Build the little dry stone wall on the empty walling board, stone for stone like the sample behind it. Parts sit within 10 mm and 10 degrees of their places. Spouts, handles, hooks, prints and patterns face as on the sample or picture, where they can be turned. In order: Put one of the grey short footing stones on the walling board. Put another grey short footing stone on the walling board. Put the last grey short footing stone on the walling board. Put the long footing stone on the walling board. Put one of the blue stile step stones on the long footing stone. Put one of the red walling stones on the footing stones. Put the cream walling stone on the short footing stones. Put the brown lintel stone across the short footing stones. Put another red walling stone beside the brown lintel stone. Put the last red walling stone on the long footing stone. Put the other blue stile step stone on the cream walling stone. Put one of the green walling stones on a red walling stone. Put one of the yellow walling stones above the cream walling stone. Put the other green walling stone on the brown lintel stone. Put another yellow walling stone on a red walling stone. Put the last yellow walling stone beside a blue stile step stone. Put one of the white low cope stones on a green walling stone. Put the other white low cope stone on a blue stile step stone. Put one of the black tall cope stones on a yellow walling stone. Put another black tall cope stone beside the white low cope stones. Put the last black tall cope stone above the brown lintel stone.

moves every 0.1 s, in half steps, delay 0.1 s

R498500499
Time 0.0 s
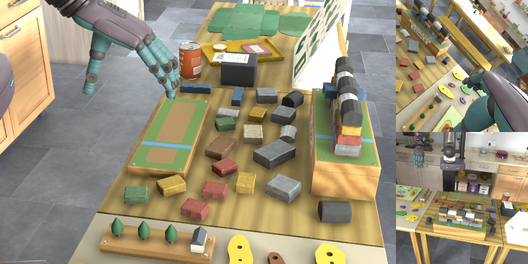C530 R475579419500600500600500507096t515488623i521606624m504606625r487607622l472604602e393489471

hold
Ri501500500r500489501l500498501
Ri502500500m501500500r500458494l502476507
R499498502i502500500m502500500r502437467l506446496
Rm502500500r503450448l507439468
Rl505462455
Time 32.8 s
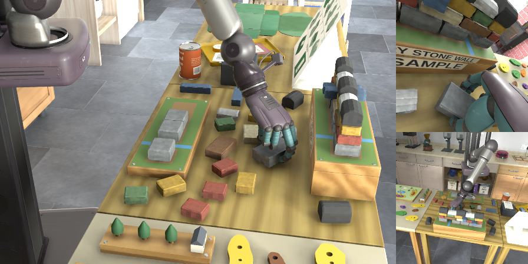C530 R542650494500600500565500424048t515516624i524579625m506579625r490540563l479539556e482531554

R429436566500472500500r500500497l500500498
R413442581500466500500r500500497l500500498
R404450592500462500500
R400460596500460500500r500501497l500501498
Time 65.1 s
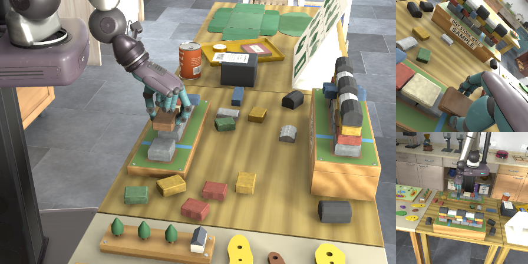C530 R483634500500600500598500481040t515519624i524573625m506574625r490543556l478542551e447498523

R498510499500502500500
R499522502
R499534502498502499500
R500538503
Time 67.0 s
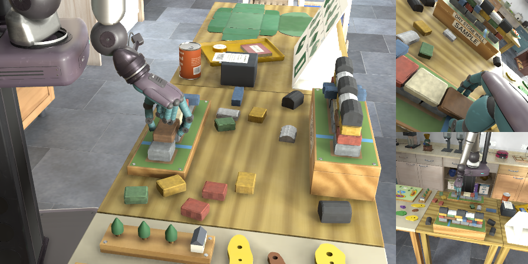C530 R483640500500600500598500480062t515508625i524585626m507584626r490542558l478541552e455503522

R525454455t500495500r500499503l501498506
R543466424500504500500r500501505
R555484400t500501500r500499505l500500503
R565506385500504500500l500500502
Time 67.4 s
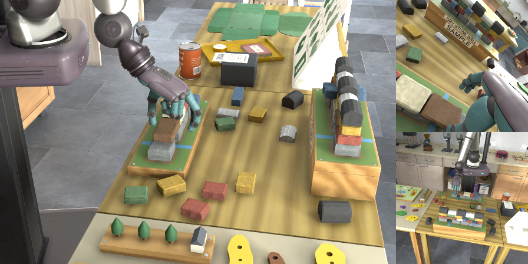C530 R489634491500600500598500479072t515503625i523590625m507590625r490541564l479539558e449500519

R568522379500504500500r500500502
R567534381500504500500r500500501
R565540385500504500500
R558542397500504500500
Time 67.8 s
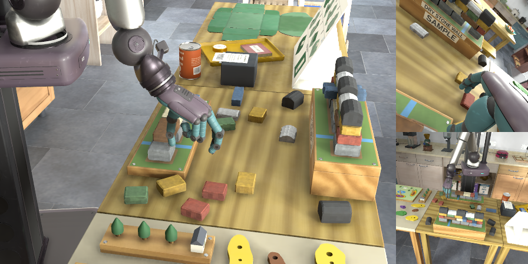C530 R500639472499600500597501477071t515503625i523590625m507590625r490540566l478539559e455507507

R549540413
R536534436
R525526455498502499500
R515514476
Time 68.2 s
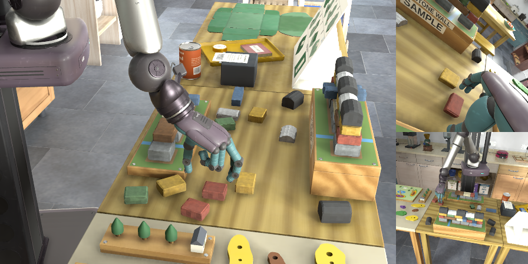C530 R507645460499600500597501475071t515503625i523590625m507590625r490540566l478539559e460515499

R506506490
hold
hold
hold
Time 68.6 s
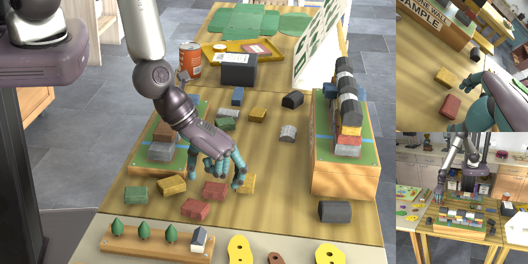C530 R508646458500600500597500475071t515503625i523590625m507590625r490540566l478539559e461516498

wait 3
R497498503
hold
hold
R499498502
hold
hold
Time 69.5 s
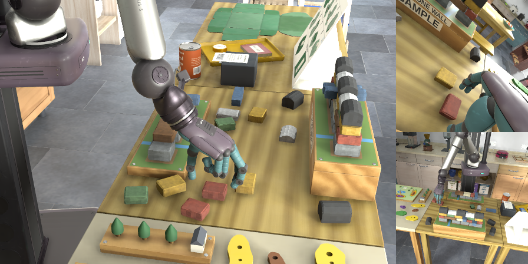C530 R508646459500600500597500475071t515503625i523590625m507590625r490540566l478539559e461516498

R500510500501500498500t500504500i500495500m500495500
R500522500
R500534500t500504500m500495500
R500538500t500504500i500495500m500495500
R499532502t500504500i500495500m500495500
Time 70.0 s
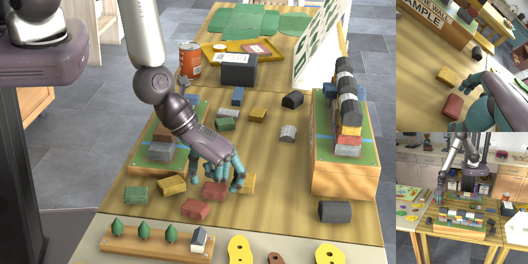C530 R508650459500600501597500475061t515508625i523584625m507584626r490540566l478539559e463520496

R499526502t500504500i500495500m500495500
Rt500504500i500495500m500495500
Rt500504500i500495500m500495500
Rt500504500i500495500m500494500
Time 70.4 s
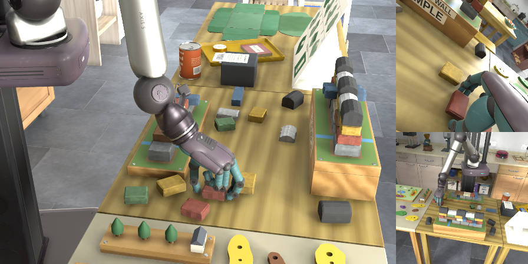C530 R509654459500600501597500475049t515513625i523577626m507577626r490540566l478539559e465522495

Rt500504500i500495500m500494500
Rt500504500i500495500m500494500
Rt500500499i500495500m500499500
R497492500t500507499i500497499m500497498
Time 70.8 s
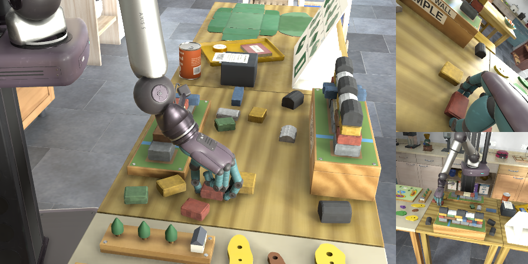C530 R509654459500600500597500475043t515514625i524573626m507573626r490540566l478539559e465522495

R496480502t501520497i499493498m499491497r500500498l501500498
R485464511t503531493i499488497m499486495r500500497
R470448527498498499500t503532492i499486497m499485495l501500497
R447438547500496500500t503532491i499484496m499483495r500500497
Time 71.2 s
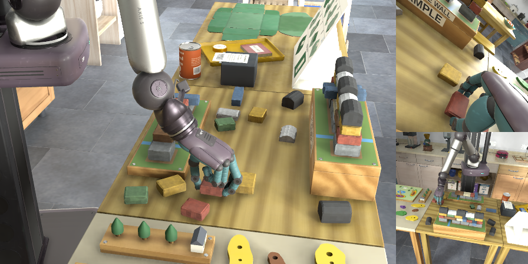C530 R507650460500600500597500475040t515517624i524572625m506572625r490540563l479539557e463519497

R429432566500494500500i498483496r500500497l500500498e451430552
R413434578500492500500r500500497l500500498
R405438588500492500500r500500497l500501498
R405448585500492500500
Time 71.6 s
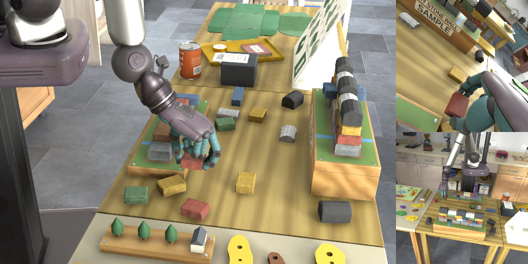C530 R495639471501600500598499479040t515517624i523572625m506572626r490540560l479540554e454507506

R413460578t502532491m500484494r500501497l500501498
R430474564502494501500
R449486548
R466494531r499501499l500501498
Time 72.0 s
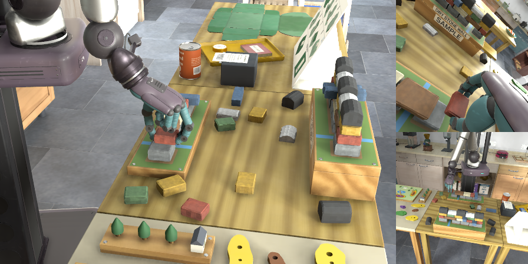C530 R482634482500600500598500482040t515517624i523572625m506572626r491541557l479541552e446500512

hold
hold
R496500502r500502499
hold
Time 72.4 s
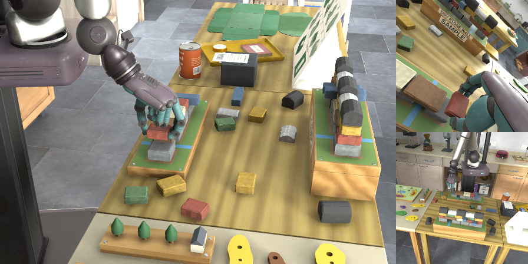C530 R480634484500600500598500482040t515517624i523572625m506572626r490543556l478542551e445499513

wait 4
R498500499
hold
hold
hold
R499512502
R500524503501498498500
R500534503
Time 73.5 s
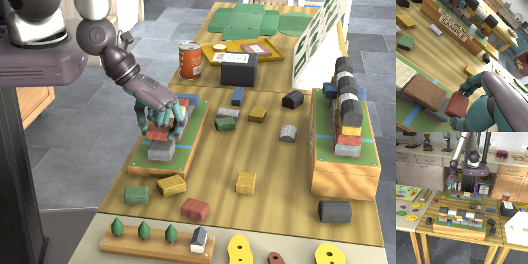C530 R480635484500600500598500482040t515517624i523572625m506572626r490543556l478542551e447501511

R500536503
R500532503
R500524503
R499514502
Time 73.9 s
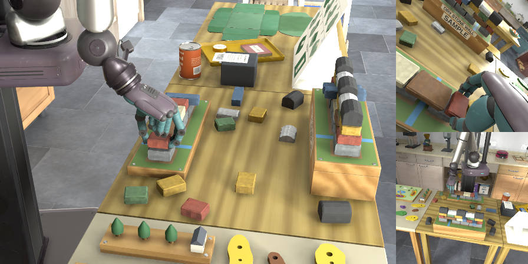C530 R480641484501600501599500483040t515517624i523572625m506572626r490543556l478542551e452505508

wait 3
Rt501525494i499488497m500488496
R499500502t500508499i500496499m500496499
R499498502t500499500i500501500m500501500
R499496502t500497500i500503500m500503500
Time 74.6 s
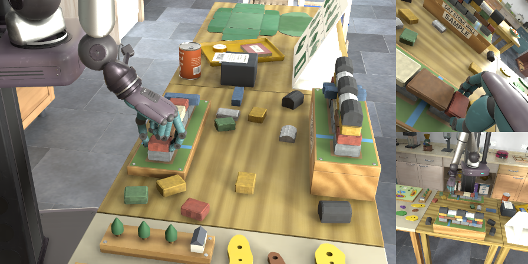C530 R481642485501600501599500483042t515515624i524573625m506573626r490543556l478542551e453505508

R497486500t500496500i500505500m500505500
R500474497t500486500i500517500m500518500r500498503l500499504
R507462480500504500500t500488500i500515500m500516500r500499503l500499503
R516460459500508500500t500493500m500510500r500498506l501498506
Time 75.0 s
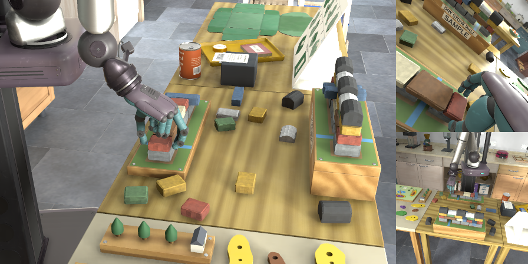C530 R481639484501600501598500483069t515504625i524588626m506588626r490542558l478541553e450503509

R530474431500514500500r500499503l500500503
R540494409499518502500t500501500l500500503
R546514395499522502500m500500499r500500502l500500502
R549528389499524502500
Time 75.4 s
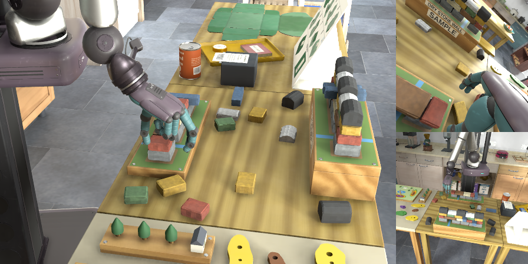C530 R486636471500600501597500474072t515503624i524590625m506590626r490541562l478540557e449504507

R549536389498524499500r500500502
R548540391498524499500r500500502l501500501
R543538403498522499500r500500502
R537532416497520500500
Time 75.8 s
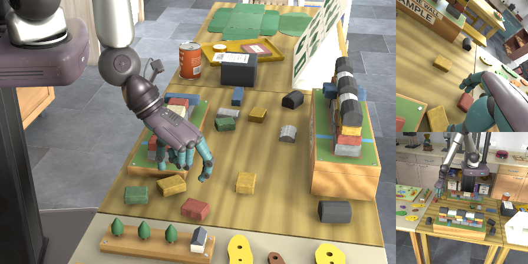C530 R494643454500600501592500462072t515503624i524590625m506590625r490541565l479540559e456512498

R527522437r500499501l500499501
R519514456498508499500r500499501
R511506475
R502502488500502500500
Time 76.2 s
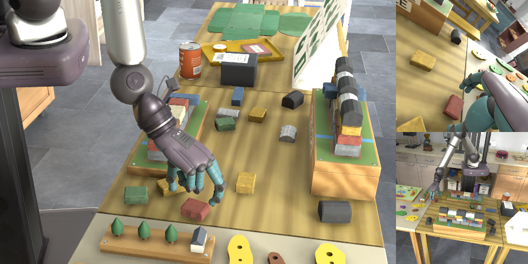C530 R499646445500600500590500456072t515503624i524590625m506590625r490540566l479539560e458517494

R500500497
hold
hold
hold
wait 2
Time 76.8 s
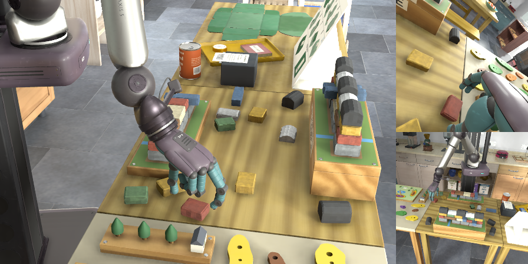C530 R499646445500600500590500456072t515503624i524590625m506590625r490540566l479539560e459517494

hold
R497496500
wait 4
R499512502500502500500t500505500i500495500m500495500
R500524503500504497500
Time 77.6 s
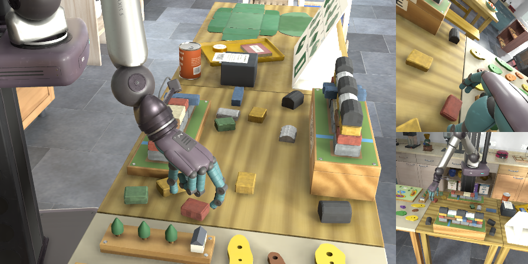C530 R499646445500600500590500456071t515504624i524590625m506590625r490540566l479539560e459517494

R500536503i500495500m500495500
R500538503t500504500i500495500m500495500
R499534502t500504500i500495500m500495500
R499526502t500504500i500495500m500495500
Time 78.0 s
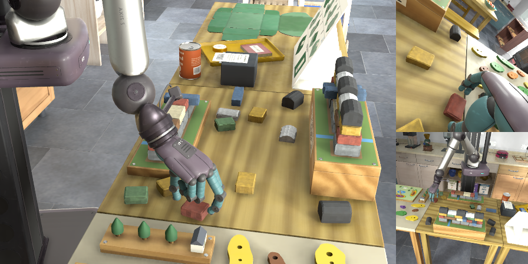C530 R499651445501600500589500454058t515509624i523583625m506583625r490540566l479539560e462522492

Rt500504500i500495500m500495500
Rt500504500i500495500m500495500
Rt500504500i500495500m500495500
Rt500504500i500495500m500496500
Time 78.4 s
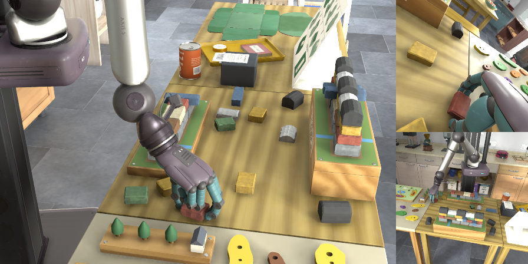C530 R499654445501600500589499454048t515514624i523577625m506577625r490540566l479539560e463523492

Rt500504500i500495500m500495500
Rt501500500i500498500m500495500
R499492502t501506499i500497499m500498499
R497480503t501519497i499492499m500494498r500501498l501501498
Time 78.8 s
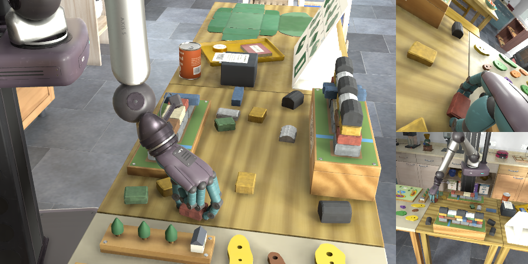C530 R499654445501600500589499454043t515514625i524573626m506573625r490540566l479539560e463523492

R497464516t502531492i499487497m499489496r500500497
R496450539500498500500t502532491i499485496m499487495r500500497l501500497
R496442570500496500500t502532491i498482496m499484495r500500497l500500497
R494438597500492500500r500500497
